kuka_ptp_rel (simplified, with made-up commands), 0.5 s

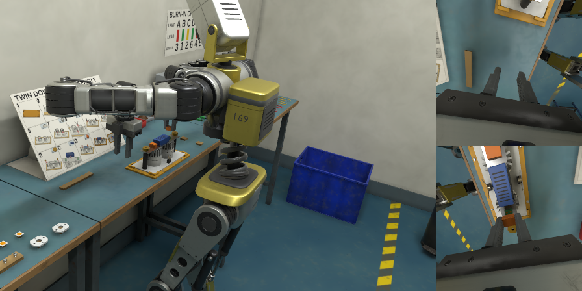R joints 62 56 -72 134 -105 97 -14, 309 -189 134, 1 0 -100, 100 -2 1, 24. L joints 86 36 -100 126 -100 82 -1, 320 100 122, 0 1 -100, -100 3 0, 33. Torso joints 440. Base. Camera -421 1150 713, 33 -86 -38, -90 -41 13

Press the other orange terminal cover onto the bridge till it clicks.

R: PTP_REL {A1 -1.21, A2 -0.11, A3 -0.77, A4 -0.46, A5 -1.39, A6 -1.19, A7 0.00}
R: GRIP(0.0)
